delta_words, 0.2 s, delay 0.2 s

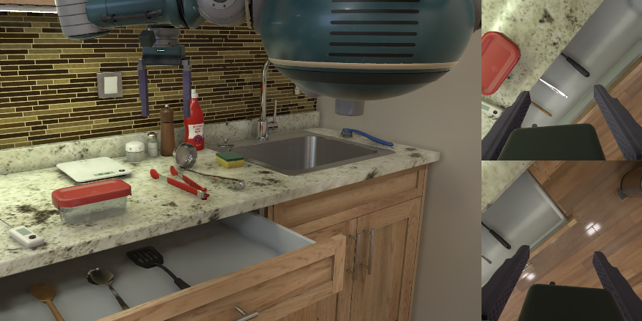R 192 99 1045, 0 100 0, 99 0 -14, 80. L -159 159 1001, 0 100 0, 99 0 -14, 80. Camera 1328, 0 26 97, 100 -1 0

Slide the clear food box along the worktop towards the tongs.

R left 12 down 7 tipaway 2 tipleft 3 close 40 L left 10 down 3 away 4 tipaway 1 ccw 1
